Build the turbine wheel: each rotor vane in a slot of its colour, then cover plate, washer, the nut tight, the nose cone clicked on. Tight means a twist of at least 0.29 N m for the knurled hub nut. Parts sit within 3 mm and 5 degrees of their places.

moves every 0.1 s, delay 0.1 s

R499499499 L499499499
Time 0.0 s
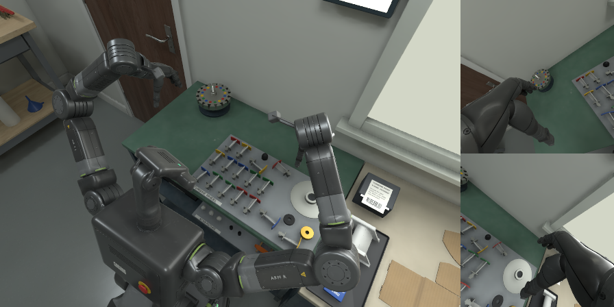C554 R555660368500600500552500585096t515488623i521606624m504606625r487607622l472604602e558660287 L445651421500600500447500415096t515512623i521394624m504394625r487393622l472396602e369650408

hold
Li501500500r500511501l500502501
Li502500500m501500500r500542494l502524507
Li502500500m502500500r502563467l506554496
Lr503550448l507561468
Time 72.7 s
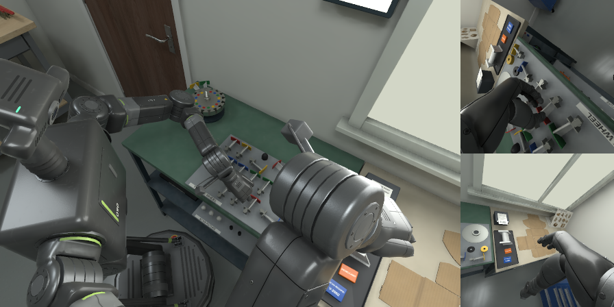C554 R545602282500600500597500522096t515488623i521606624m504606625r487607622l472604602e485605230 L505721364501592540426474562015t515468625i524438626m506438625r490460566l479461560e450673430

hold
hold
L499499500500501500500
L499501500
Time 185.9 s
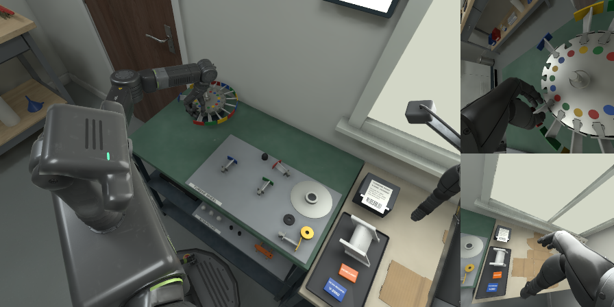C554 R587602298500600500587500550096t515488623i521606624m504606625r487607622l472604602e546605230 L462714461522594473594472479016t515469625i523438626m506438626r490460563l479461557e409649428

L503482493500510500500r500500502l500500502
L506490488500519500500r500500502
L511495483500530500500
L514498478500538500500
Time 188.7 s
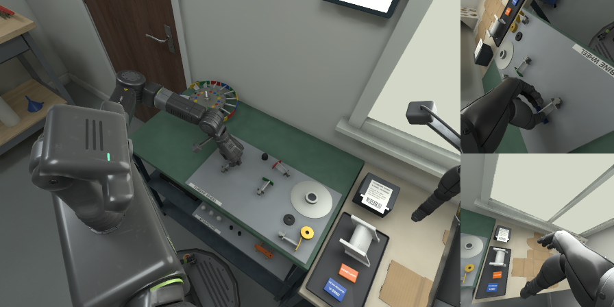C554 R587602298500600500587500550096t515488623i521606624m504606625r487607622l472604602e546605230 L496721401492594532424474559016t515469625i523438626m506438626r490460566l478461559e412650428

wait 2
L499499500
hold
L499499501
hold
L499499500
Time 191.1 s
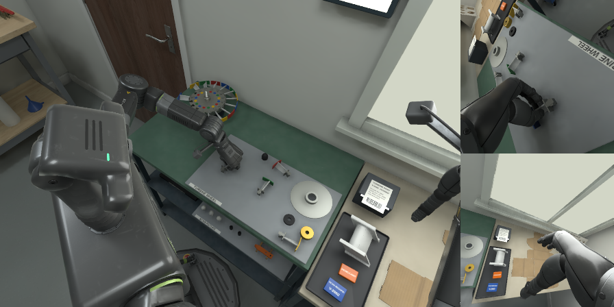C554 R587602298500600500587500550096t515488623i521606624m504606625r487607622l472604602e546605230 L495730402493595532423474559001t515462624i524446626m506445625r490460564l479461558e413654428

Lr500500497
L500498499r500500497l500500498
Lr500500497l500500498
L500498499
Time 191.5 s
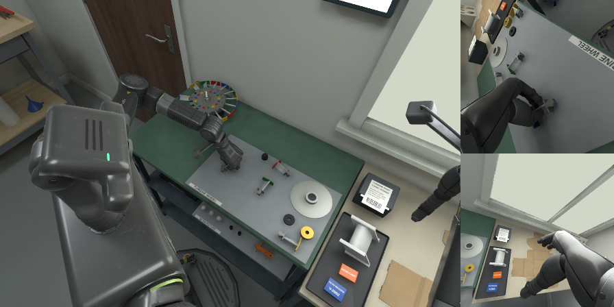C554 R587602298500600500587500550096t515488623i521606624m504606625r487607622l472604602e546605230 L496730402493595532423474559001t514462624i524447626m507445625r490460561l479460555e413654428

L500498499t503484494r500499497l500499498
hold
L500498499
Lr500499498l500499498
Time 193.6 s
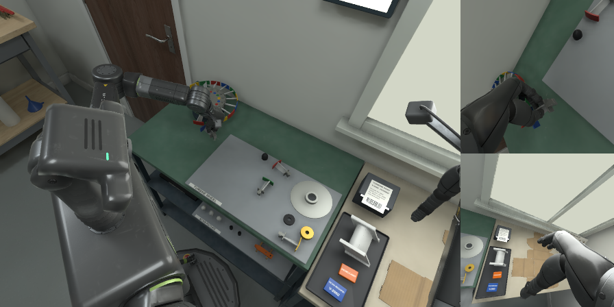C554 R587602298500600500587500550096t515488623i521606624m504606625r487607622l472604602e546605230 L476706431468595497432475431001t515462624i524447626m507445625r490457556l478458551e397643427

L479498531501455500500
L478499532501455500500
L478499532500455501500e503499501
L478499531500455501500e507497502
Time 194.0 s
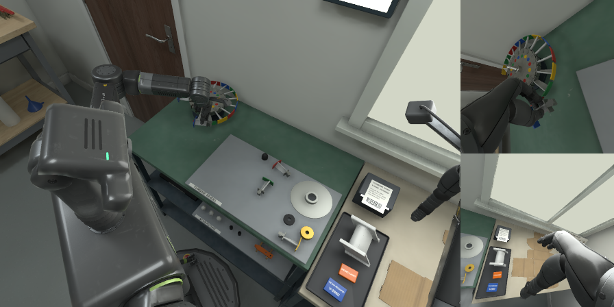C554 R587601298500600500587500550096t515488623i521606624m504606625r487607622l472604602e546605230 L467706444477595478489475404001t515462624i524447626m507445625r490457556l478458551e397643427

L478498530501456501500
L477498530501456501500
L479498528501459500500
L482498524501465500500
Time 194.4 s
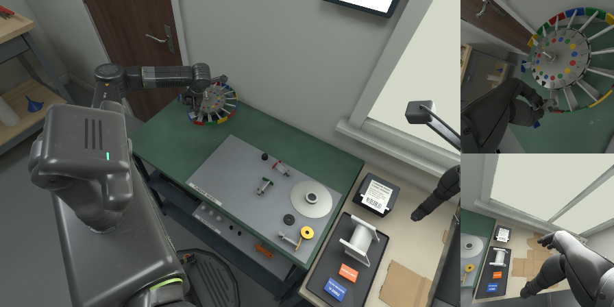C554 R587602298500600500587500550096t515488623i521606624m504606625r487607622l472604602e546605230 L458706457494595468551476417001t515462624i524447626m507445625r490457556l478458551e399643427

L486500517500474501500
L491503510500484501500
L496506504501493500500
L499508500501498500500
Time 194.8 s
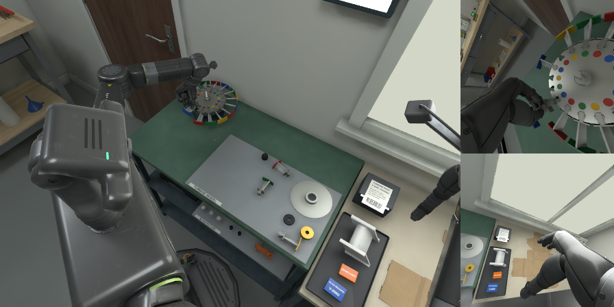C554 R587601298500600500587500550096t515488623i521606624m504606625r487607622l472604602e546605230 L453707465506595468579476444001t515462624i524447626m507445625r490457556l478458551e401644428

L500507499
hold
hold
hold
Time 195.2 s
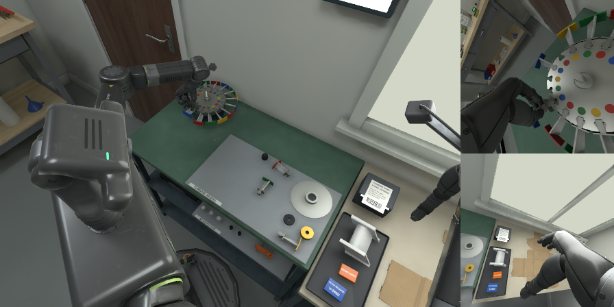C554 R587601298500600500587500550096t515488623i521606624m504606625r487607622l472604602e546605230 L453710465507595469580476445001t515462624i524447626m507445625r490457556l478458551e402645428

L499500498500500499500t504484494i497509496m499508496
L498501498500500498500
L499502499
L499501499
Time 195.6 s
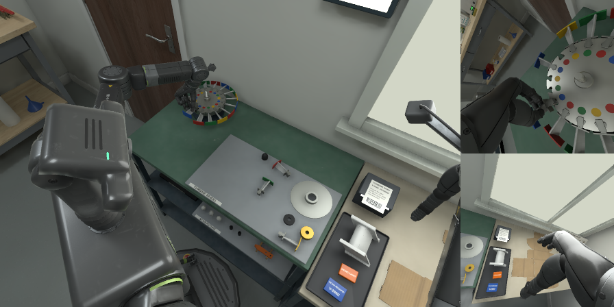C554 R587601298500600500587500550096t515488623i521606624m504606625r487607622l472604602e546605230 L452711465508595469580475445001t515462624i523447626m507445625r490457556l478458551e401645427

L500501499
L500500499
L500500499
L500500499
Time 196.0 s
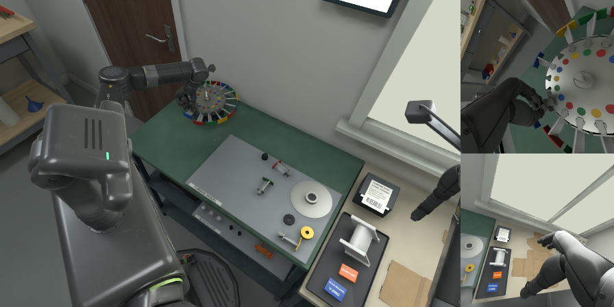C554 R587601298500600500587500550096t515488623i521606624m504606625r487607622l472604602e546605230 L452712465508595469580475445001t515462624i523447626m507445625r490457556l478458551e401645427

L501500499
L501501499
hold
hold
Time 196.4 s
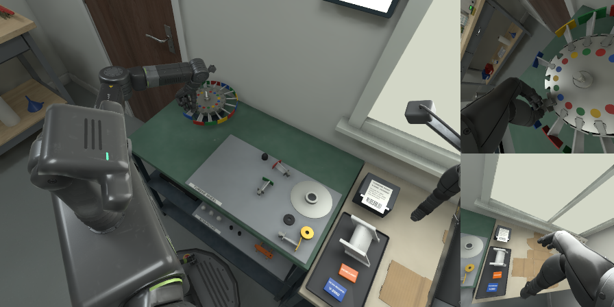C554 R587601298500600500587500550096t515488623i521606624m504606625r487607622l472604602e546605230 L452713465508595469580475445001t515462624i523447625m507445625r490457556l478458551e402645427

hold
L500495500
L500493500
L500494499
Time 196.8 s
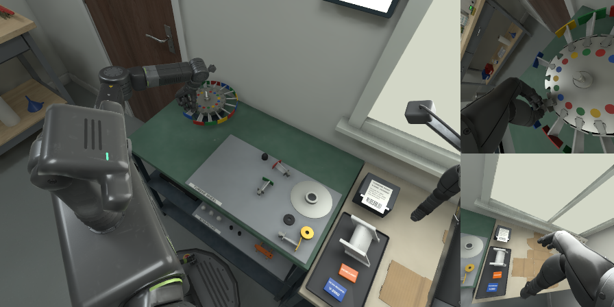C554 R587601298500600500587500550096t515488623i521606624m504606625r487607622l472604602e546605230 L453712466508595469580475445001t515462624i523447625m507445625r490457556l478458551e401645427

hold
hold
hold
L499497499497502499500
L499497499495504498500t502484494i499508497
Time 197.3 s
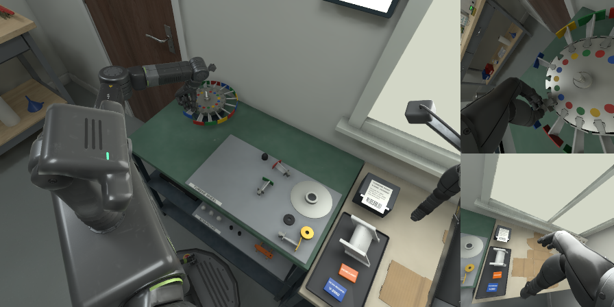C554 R587601298500600500587500550096t515488623i521606624m504606625r487607622l472604602e546605230 L453711465508595469580475445001t515462624i523447625m507445625r490457556l478458551e401645427

L499499499497504498500
L499501499499502499500
L499501499
L500500499
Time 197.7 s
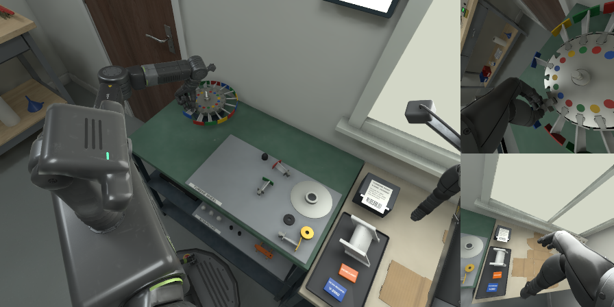C554 R587601298500600500587500550096t515488623i521606624m504606625r487607622l472604602e546605230 L452711465509593464577471443001t515462624i525447626m507445625r490457556l478458551e401645427

L500500499
L500500499
L500501499
L500501499
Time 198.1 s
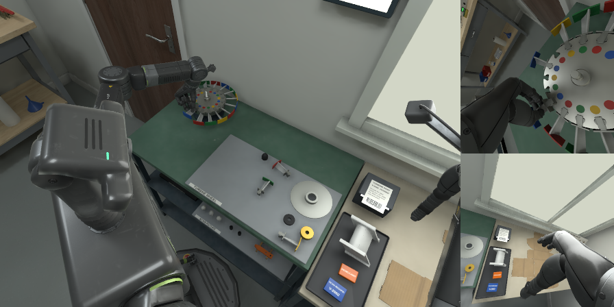C554 R587601298500600500587500550096t515488623i521606624m504606625r487607622l472604602e546605230 L452712465509593464577471443001t515462624i525447626m507445625r490457556l478458551e401645427

hold
hold
hold
L501495499
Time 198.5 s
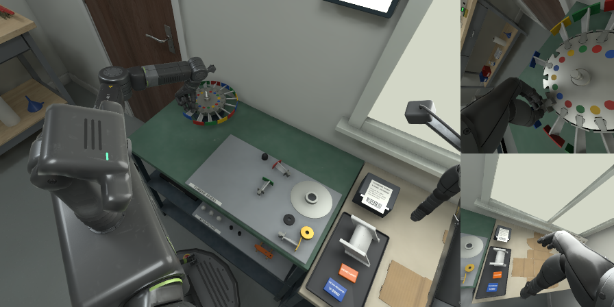C554 R587601298500600500587500550096t515488623i521606624m504606625r487607622l472604602e546605230 L452713465509593464577471443001t515462624i525447625m507445625r490457556l478458551e401645427

L501492499
hold
hold
L499498499
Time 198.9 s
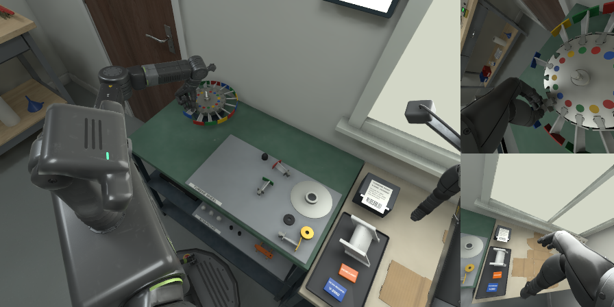C554 R587601298500600500587500550096t515488623i521606624m504606625r487607622l472604602e546605230 L453711466509593464577471443001t515462624i525447626m507445625r490457556l478458551e401645427

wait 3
L500497498499499501500
L500497498499499502500
L500498498
L499500498
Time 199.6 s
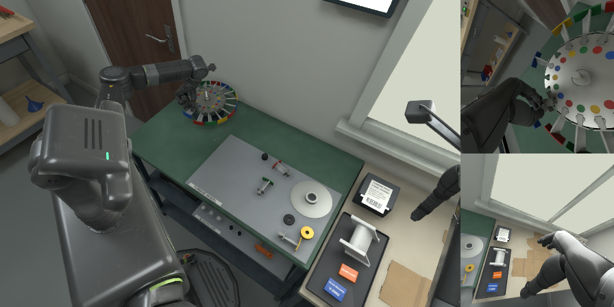C554 R587601298500600500587500550096t515488623i521606624m504606625r487607622l472604602e546605230 L453711465508593463578471444001t515462624i525447626m507445625r490457556l478458551e402645428

L499501498500499500500
hold
L500500499
L500500500
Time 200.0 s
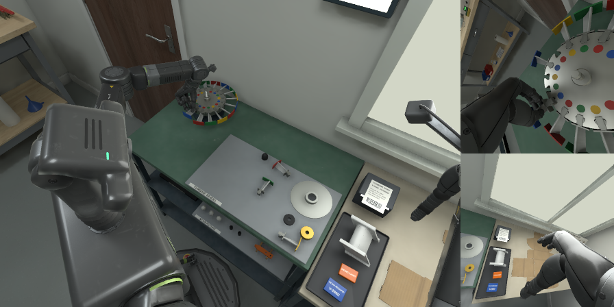C554 R587601298500600500587500550096t515488623i521606624m504606625r487607622l472604602e546605230 L452712465508593463578471445001t515462624i525447626m507445625r490457556l478458551e402646427

L500501500
L500501499
hold
hold
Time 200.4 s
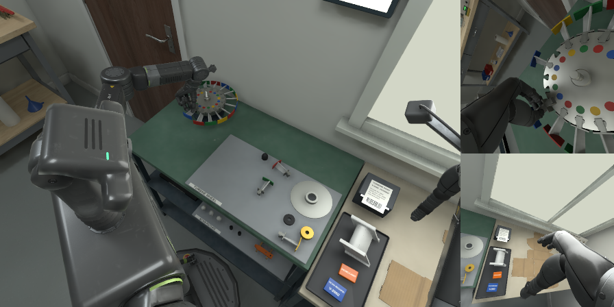C554 R587601298500600500587500550096t515488623i521606624m504606625r487607622l472604602e546605230 L452713465508593463578471445001t515462624i525447625m507445625r490457556l478458551e403646428

hold
hold
L501497500498501503500
L502497500497502506500
L502499500498502505500
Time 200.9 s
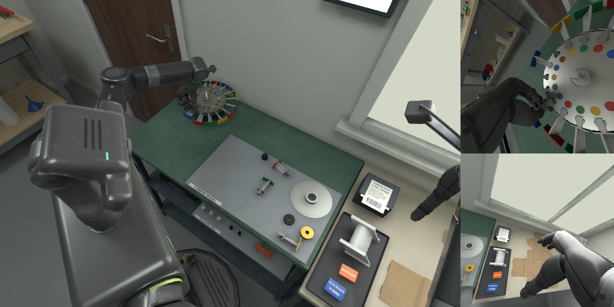C554 R587601298500600500587500550096t515488623i521606624m504606625r487607622l472604602e546605230 L452712465507592462578472445001t515462624i525447626m507445625r490457556l478458551e404646428

L501500499
L500500499
L500499499500500500500t503484494i497509496m499507496
hold
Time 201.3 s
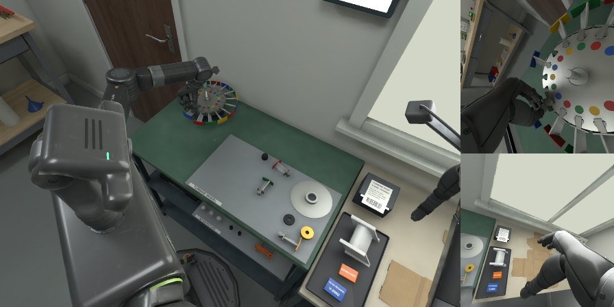C554 R587601298500600500587500550096t515488623i521606624m504606625r487607622l472604602e546605230 L453713466502592460579474444001t515462624i525447626m507445625r490457556l478458551e406647428

hold
L500500499501500499500
L500503499501500498500
L499505499501500497500
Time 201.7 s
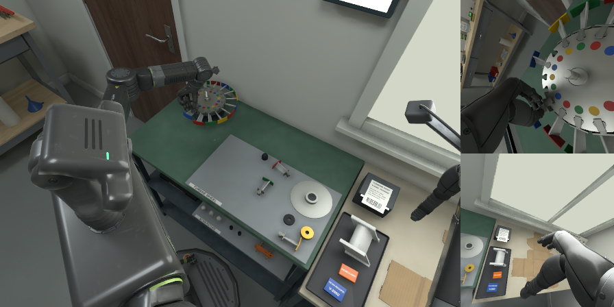C554 R587601298500600500587500550096t515488623i521606624m504606625r487607622l472604602e546605230 L453713466502592461579474444001t515462624i524447625m506445625r490457556l478458551e406647428

L500507499502500496500
L500506499
L500505499501500498500t503488496i498507497m500506497
L500502499501500498500t501496499i499502499m500502499
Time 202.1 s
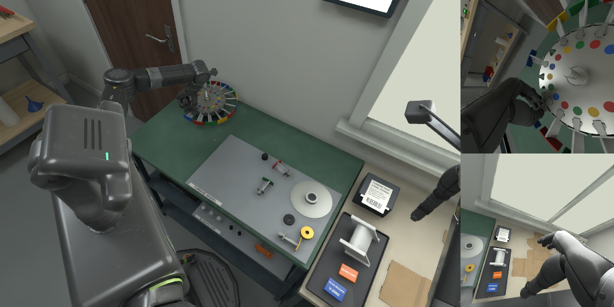C554 R587601298500600500587500550096t515488623i521606624m504606625r487607622l472604602e546605230 L453716466506592462577472443001t515462624i524447625m506445625r490457556l478458551e404647428

Lt500501500i500499500m500499500
Lt500501500i500499500m500499500
Lt500502500i500499500m500498500
Lt500502500i500498500m500498500
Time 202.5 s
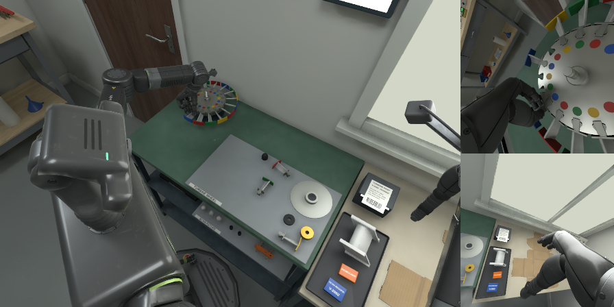C554 R587601298500600500587500550096t515488623i521606624m504606625r487607622l472604602e546605230 L453717466508593463577471443004t514463624i524445626m506443625r490457556l478458551e403647427

Lt500505500i500494500m500495500r500501501l500501501
Lt501504500i500494500m500496500r500501502l500500503
Lr500502506l500501504
Lr500501504l501503504
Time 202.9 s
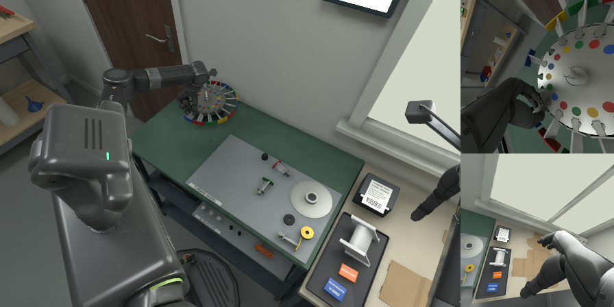C554 R587601298500600500587500550096t515488623i521606624m504606625r487607622l472604602e546605230 L453717466508593463577471443013t514467624i524440626m506439625r490458557l478459552e403647428

Lr500503504l501502505
L499499499r500502503
Lr500501503
Ll501500502
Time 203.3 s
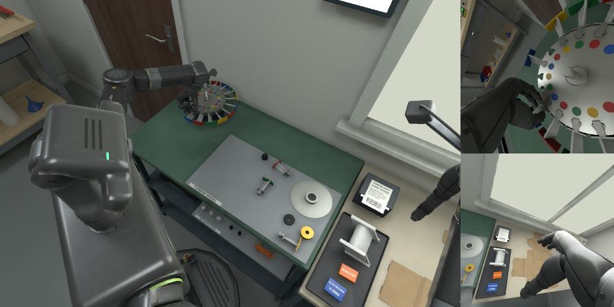C554 R587601298500600500587500550096t515488623i521606624m504606625r487607622l472604602e546605230 L453717466508593463577471443015t515468624i524438626m506438625r490461563l478461558e403647427

Lr500499502
hold
hold
L500493499
L500486499r500500501
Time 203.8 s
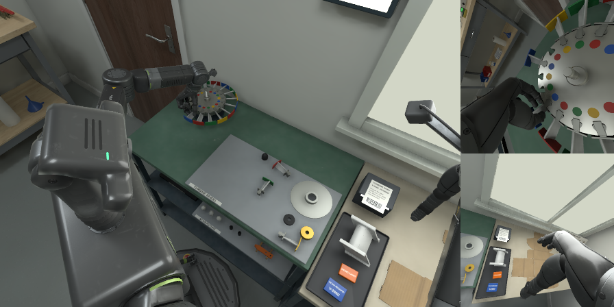C554 R587601298500600500587500550096t515488623i521606624m504606625r487607622l472604602e546605230 L453717466507593463577471443015t515468624i524438626m506438625r490460565l479461560e403647427

L500479498
L501477497500501500500
L506482492500507500500
L512490485500514500500
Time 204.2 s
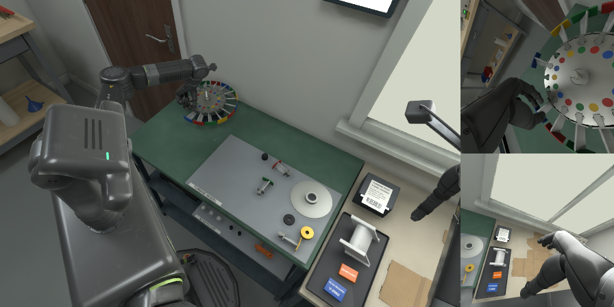C554 R587601298500600500587500550096t515488623i521606624m504606625r487607622l472604602e546605230 L453709465507593463576471442015t515468624i524438626m506438625r490460566l479461560e402646428

L523495474500525500500e503496501
L532498464501535500500
L538499457501541500500
L539499454500543500500
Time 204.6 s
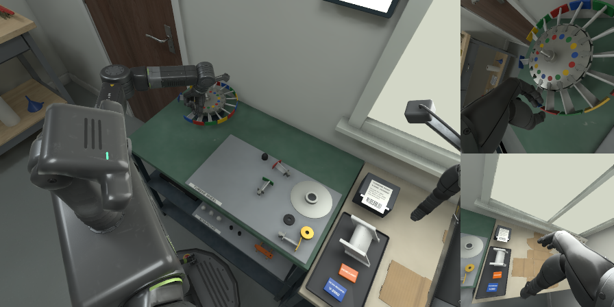C554 R587601298500600500587500550096t515488623i521606624m504606625r487607622l472604602e546605230 L463708453492593464546472416015t515468624i524438626m506438625r490460566l479461560e403644428

L540499453500545499500
L540499452500545499500
L540499452500545499500e523504501
L539499452500545499500e524502501
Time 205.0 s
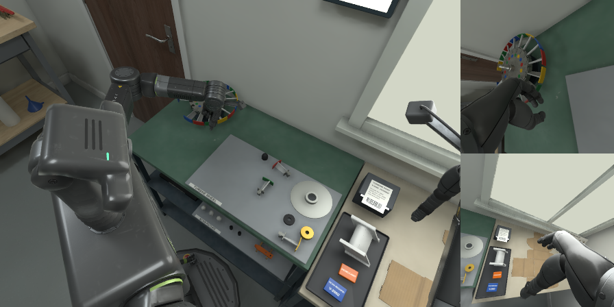C554 R587602298500600500587500550096t515488623i521606624m504606625r487607622l472604602e546605230 L480708434472593477485472405015t515468624i524438626m506438625r490460566l479461560e410647428

L538499452500544499500e526502500
L538499451499545499500
L538498452499544498500
L537498453499544498500
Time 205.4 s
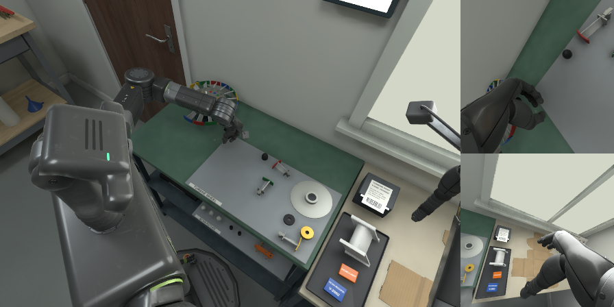C554 R587602298500600500587500550096t515488623i521606624m504606625r487607622l472604602e546605230 L497708415464593499429472435015t515468624i524438626m506438625r490460566l479461560e421648429

L536499453499545499500
L536499453499545499500e532501494
L536499453499545499500e534500492
L536500454499544499500e535501490
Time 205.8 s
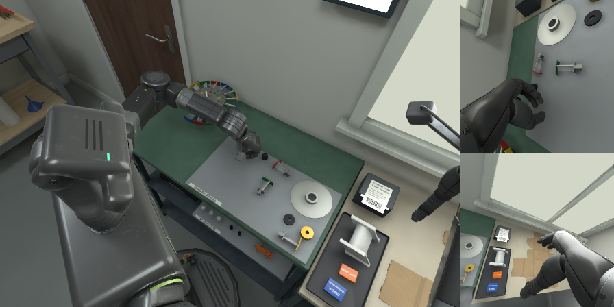C554 R587602298500600500587500550096t515488623i521606624m504606625r487607622l472604602e546605230 L513708396472594520404473493015t515468624i524438626m506438625r490460566l479461560e434650427

L534506457499542499500
L530514460498539499500
L522522470498530499500
L515526481499519500500
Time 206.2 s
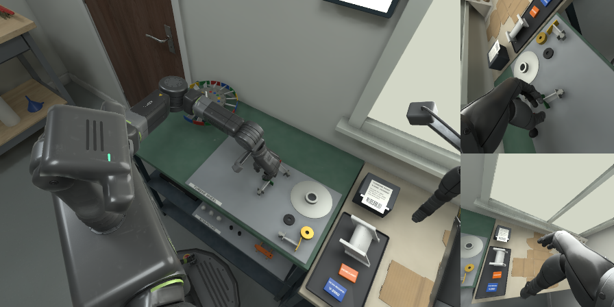C554 R587602298500600500587500550096t515488623i521606624m504606625r487607622l472604602e546605230 L528712379488594531417473548015t515468624i524438626m506438625r490460566l479461560e449652422

L507524491499510500500
L501518497
L499510501
L499503501
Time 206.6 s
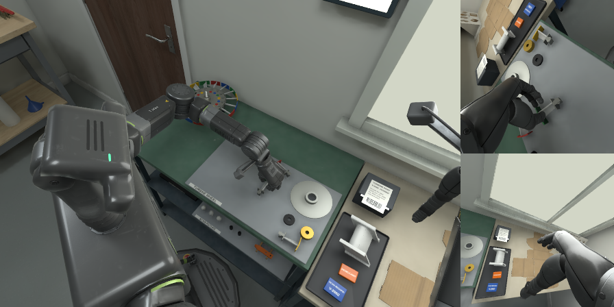C554 R587602298500600500587500550096t515488623i521606624m504606625r487607622l472604602e546605230 L531721375492594532424474559015t515468624i524438626m506438625r490460566l479461560e454657418

hold
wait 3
L499499502
hold
hold
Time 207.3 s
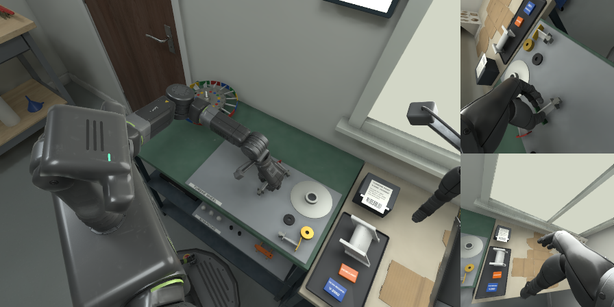C554 R587602298500600500587500550096t515488623i521606624m504606625r487607622l472604602e546605230 L531722376492595532424474559015t515468624i524438626m506438625r490460566l479461560e454657418

hold
L498504500
L498510500
L498515500
L499515500
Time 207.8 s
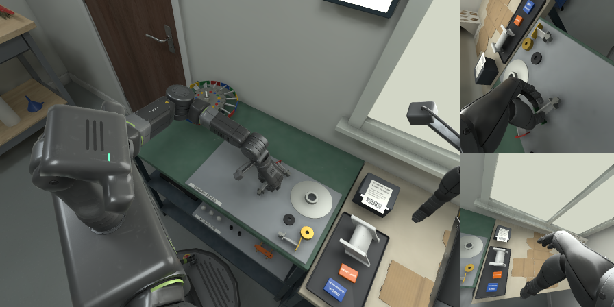C554 R587602298500600500587500550096t515488623i521606624m504606625r487607622l472604602e546605230 L531724376492595532423474559015t515468624i524438626m506438625r490460566l479461560e453658418

L499512500
L499508500t500497500i500504500m500502500
Lt500495500i500506500m500504500
L499500499500501500500i500506500m500504500
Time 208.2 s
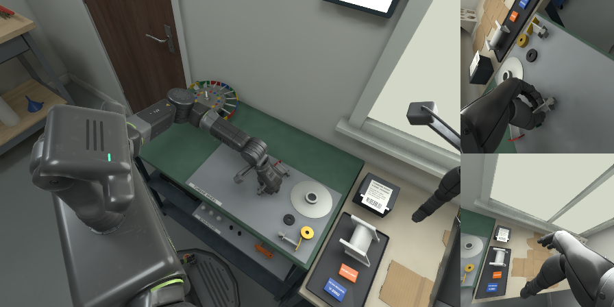C554 R587602298500600500587500550096t515488623i521606624m504606625r487607622l472604602e546605230 L531729376492595532423474559014t515468624i524439626m506439625r490460566l479461560e453661417

Lt500495500i500506499m500505500
L499499500500500499500t500496500i500506499m500505500
L499499500500499499500t500498500i499501500m500505500
Lt500497499i499502499m500501499
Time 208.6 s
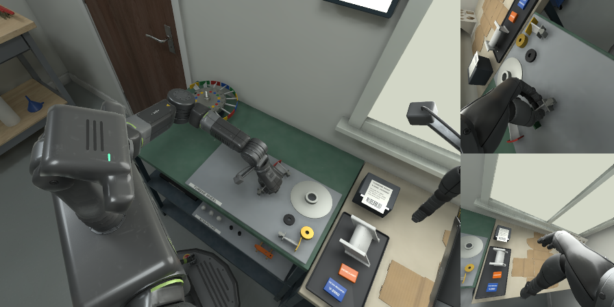C554 R587602298500600500587500550096t515488623i521606624m504606625r487607622l472604602e546605230 L531730376493595532424474559003t515463625i525445626m507444625r490460566l479461560e453661417

Lt501490497i498504498m499503498r500499498l500500498
Lt501485494i498507497m499505496r500500497l500500497
Lt502483494i498508497m499507497r500500497l501500497
Lr500500497l501499497
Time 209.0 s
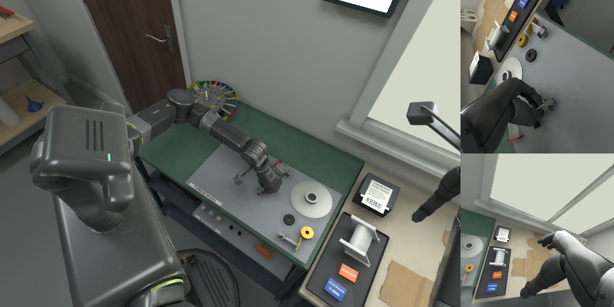C554 R587602298500600500587500550096t515488623i521606624m504606625r487607622l472604602e546605230 L531730376493595532423474559001t515461624i523446625m506445625r490460564l479461558e453662417

L499497500t502485495m500507497r500500497
L499491500r500500497l500500498e502494501
L499483501r500500497l500500498e502489503
L498473502500499500500
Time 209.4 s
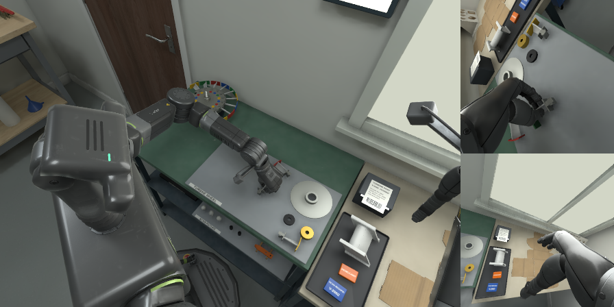C554 R587602298500600500587500550096t515488623i521606624m504606625r487607622l472604602e546605230 L531728376493595532423474559001t515461624i523446625m506445625r490460560l479460555e453661417

L494465505500496500500t501485494r500499497l500499498
L487460515500488500500
L478462525500480500500
L470469537500471500500r500499499l500499498
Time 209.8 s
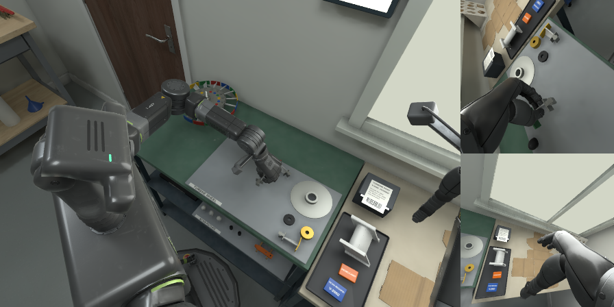C554 R587602298500600500587500550096t515488623i521606624m504606625r487607622l472604602e546605230 L528713380489595531417475549001t515461624i523446625m507445625r490459557l479460553e450654421

L462478546500464501500
L459488551500461501500e457489513
L458495552500460500500r499499499e456490510
L458499551501460500500
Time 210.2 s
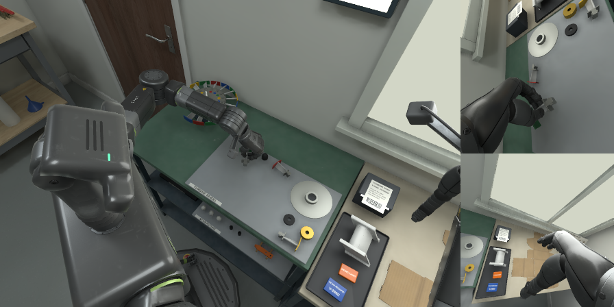C554 R587601298500600500587500550096t515488623i521606624m504606625r487607622l472604602e546605230 L511706399475595521403474501001t515461624i523446625m507445625r490458557l478459551e433649427

L457500551500460501500
L458499551500460501500
L457499552500460501500
L457499552501460501500
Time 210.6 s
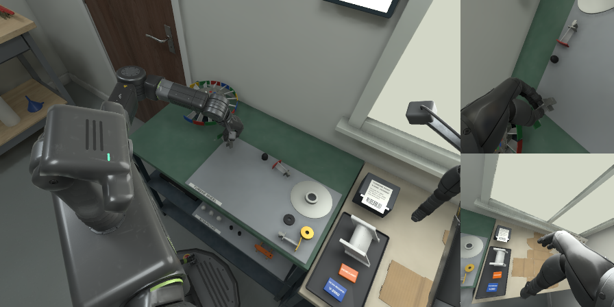C554 R587602298500600500587500550096t515488623i521606624m504606625r487607622l472604602e546605230 L493706420468595503419474447001t515461624i523446625m507445625r490458556l478459551e415646429

L457499551501460501500
L456499552500460500500e471491496
L456498551500460500500e476491496
L456498550501460501500e480494496
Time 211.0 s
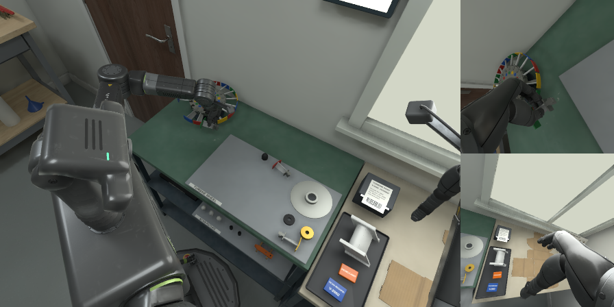C554 R587601298500600500587500550096t515488623i521606624m504606625r487607622l472604602e546605230 L474706441472594484463474411001t515461624i523446625m507445625r490458556l478459551e401644427

L456499549501461501500e486496497
L456498550501461500500
L458498548500462500500
L464498540500468501500
